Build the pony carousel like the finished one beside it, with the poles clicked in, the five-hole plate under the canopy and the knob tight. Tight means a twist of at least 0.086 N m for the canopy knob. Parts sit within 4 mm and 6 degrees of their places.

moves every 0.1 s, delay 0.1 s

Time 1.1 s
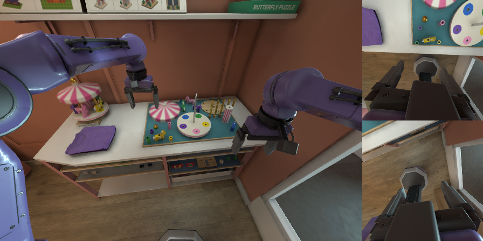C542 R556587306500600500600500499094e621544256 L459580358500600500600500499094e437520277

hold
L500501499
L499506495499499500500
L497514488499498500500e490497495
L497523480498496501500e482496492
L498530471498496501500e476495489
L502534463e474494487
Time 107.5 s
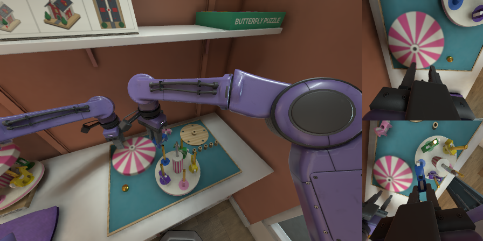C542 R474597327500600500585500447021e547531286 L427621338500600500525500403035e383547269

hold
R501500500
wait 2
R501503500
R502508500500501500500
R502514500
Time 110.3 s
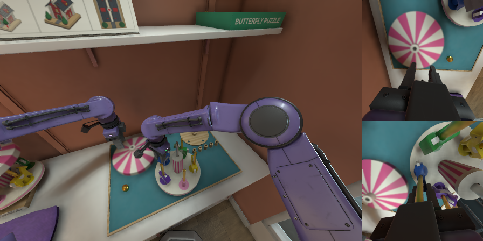C542 R475635327500600500585500447035e543544294 L428621338500600500525500403035e383547269

hold
R499498499
R500493499
R500487500
R500478500
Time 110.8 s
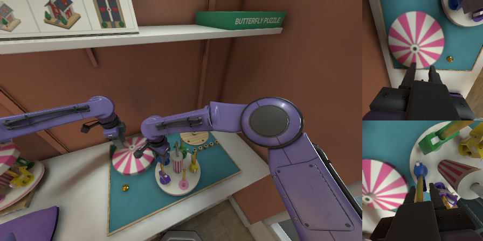C542 R475634327500600500585500447035e543543294 L427621338500600500525500403035e383547269

R500471500
R501462500e507486493
R501455500e508485492
R500449500e507484490
R500446500e505483488
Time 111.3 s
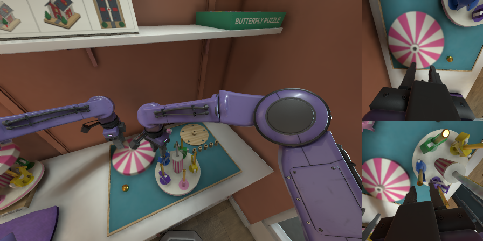C542 R475618327500600500585500447035e546537291 L427620338500600500525500403035e383547269

R500446500e503484488
R500449499e502486489
R500456500e500489491
R500464500e499492492
R500473500e498494494
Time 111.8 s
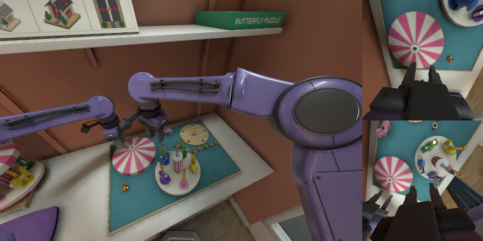C542 R475595327500600500585500447035e548530286 L427620338500600500525500403035e383547269

R500481500
R500489500
hold
R500499500
hold
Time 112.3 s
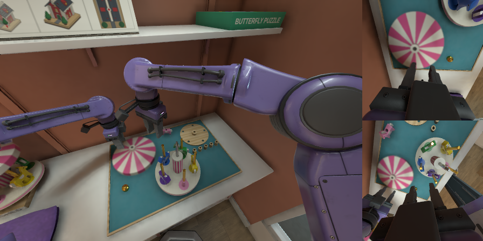C542 R475588327500600500585500447035e547528284 L427620338500600500525500403035e383547269

hold
R504500499500499500500 L503500503
R511498497500497500500 L506501508501501499500
R525495493500493500500 L515504519501503498500
R540492489500488500500e543489495 L524507530501504496510
R553490485500484500500e556490493 L532511541501505495500
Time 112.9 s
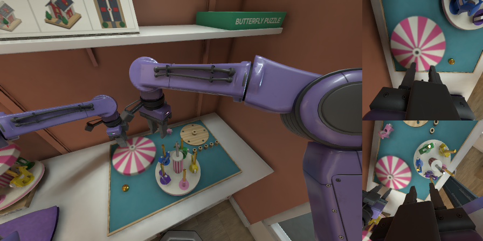C542 R480587325500600500588500452035e551527284 L431621342502600500523500403038e385547272

R560490484500482500500e562493490 L537514547501506494500
R562491482500482500500e563497487 L539517550502507493500
R562493482499482499500e563502485 L539517550502507493500
R562496481499481499500e561508483 L538517549502506493500
R563498482499481499500e560513480 L538516550502506493500
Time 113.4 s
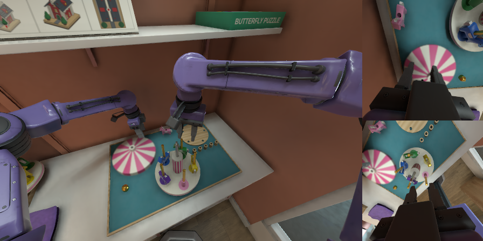C542 R507583318499600500597501478035e579524279 L447628364511599501513499401045e400552290

R563499482500481499500e558517478 L538517550502506493500
R563499482500481499500e556521475 L537516549501506493500
R561500483500482499500e551523473 L532515542501506494500
R559500483499483499500e547527472 L526513535501505495500
R559500483499483499500e544530470 L518510523502503496500
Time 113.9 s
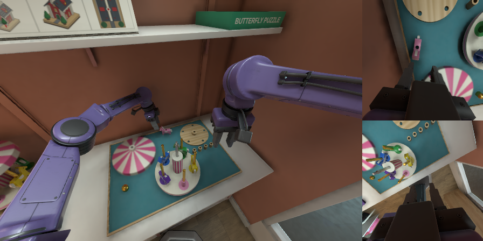C542 R535583310499600501600501507035e606532268 L463635385521598499503499400045e424568305

R560499482499482499500e542534467 L510507512
R561500482499481499500e539537465
R561500481500481499500e534541464
R559500483500482499500e528541466 L499500501
R554500485500484498500e521538470
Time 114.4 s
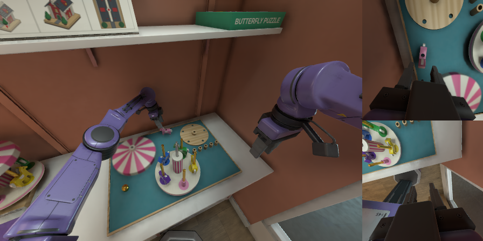C542 R563583302499600501594501535035e625549253 L466638390524597500502500400045e438577307

R541500489499488498500e513528479
R525500493499492499500
R511499497499496499500
R504499499
hold
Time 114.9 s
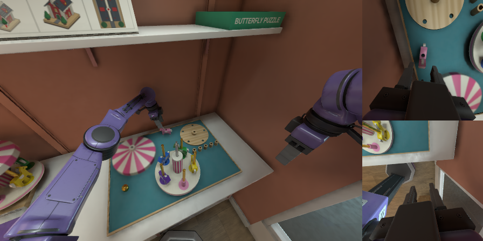C542 R577582298499600500587500549035e631561244 L466638390524597500502500400045e438577307

hold
L500505500500497500500
L500510500500494500500
L499517499
L500520499
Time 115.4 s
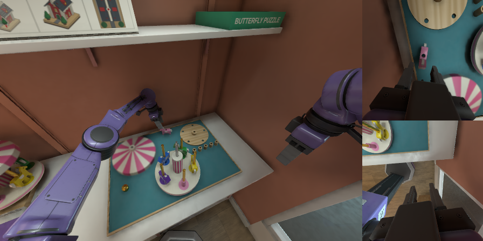C542 R577582298500600500587500549035e631561244 L466640390524597502506500400045e437577307

L500521499
L501518500
L500513500
L500507501500500500468
L499503501
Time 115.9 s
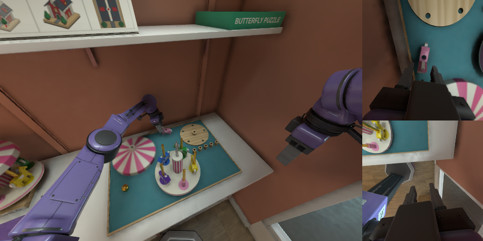C542 R577582298500600500587500549035e631561244 L466648390524597502507500400040e437581307

hold
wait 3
L500501500500500500490
hold
hold
hold
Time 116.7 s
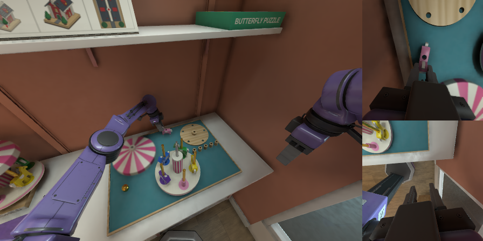C542 R577582298500600500587500549035e631561244 L466648390524597502507500400021e439582307

hold
L500499500
L500495499
L502485499
L505474498500503500500
L517465493500512500500
L532461486499522500500
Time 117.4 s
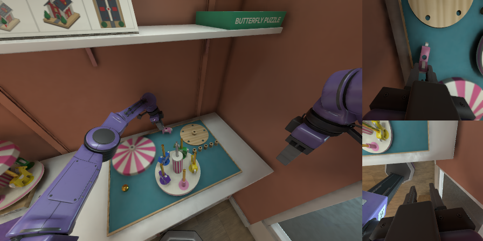C542 R577582298500600500587500549035e632561244 L467644389524597502506500400021e437579307

L546460478499533500500
L554461472500541500500
L556461465500547500500
L554460461500549499500
L548460457499550499500
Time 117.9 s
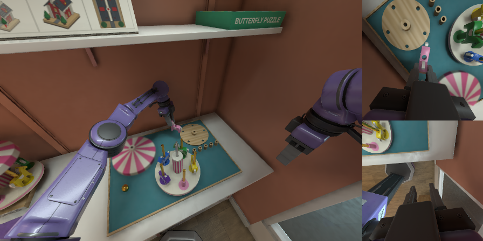C542 R577583298500600500587500549035e631561244 L487626380521597490455500411021e447571306

L543460455499551500500
L537459452499552500500e512479493
L532459449499552500500e503478493
L525461446499551500500
L519466444499551500500
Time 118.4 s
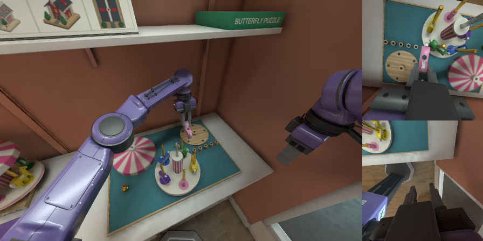C542 R577583298500600500587500549035e631561244 L506607359507597477404500472021e454561303

L513475441499551500500
L507485438499551500500
L501494435499551500500e474492501
L496498434499551500500e474499503
L491501434499549500500
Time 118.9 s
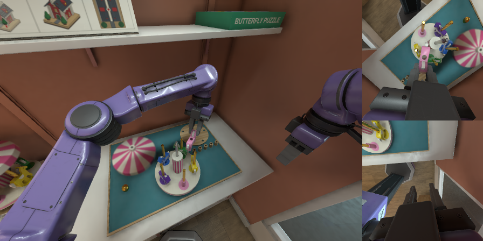C542 R577583298500600500587500549035e631561244 L513597332487597480414499551021e447552302

L488502439499544500500
L489504452498532500500
L492505469498520500500
L496506485499510500500
L498506495
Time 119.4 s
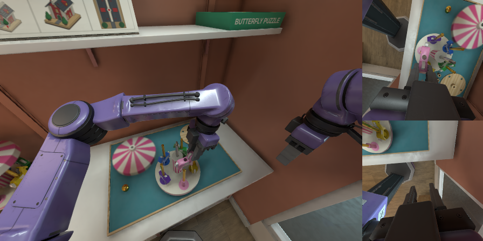C542 R577583298500600500587500549035e632561244 L509598308478597490460500592021e438553303

hold
L500502500
L500501500
hold
hold
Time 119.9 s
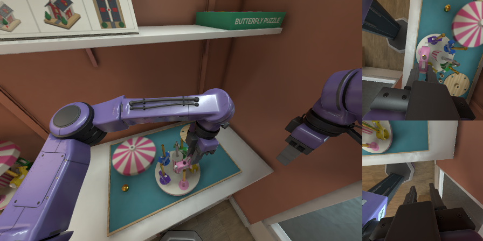C542 R577583298500600500587500549035e631561244 L509599306478597491463500593021e438554303

hold
L500503499
L500508498500499500500
L500513498
L499516499
L499516500
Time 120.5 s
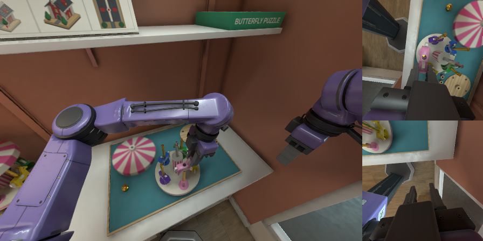C542 R577583298500600500587500549035e631561244 L509603306478597491462500593021e438556304

L499514500e501514504
L500512500
L500512499
L500516500
L500521500
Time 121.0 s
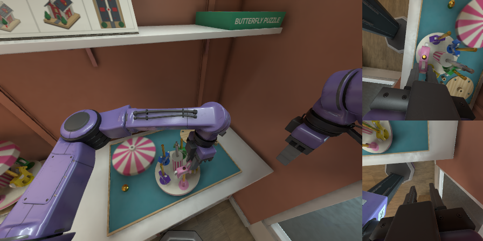C542 R577583298500600500587500549035e631561244 L509609306478597491462500593021e437561305

L500528500
L500533499
L499535500
L499533500e501528503
L499528500
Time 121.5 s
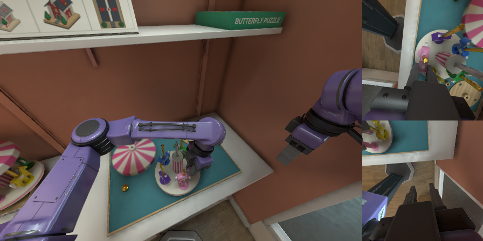C542 R577583298500600500587500549035e631561244 L509623306478597491462500593021e437570307

L500522499
L500515499
L500509500
R500500500 L499504500
hold
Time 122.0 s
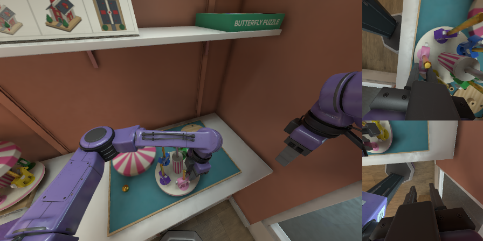C542 R577584298500600500587500549035e632562244 L509632306478597491462500593021e437579307

hold
hold
L499503500500500500514
hold
hold
hold
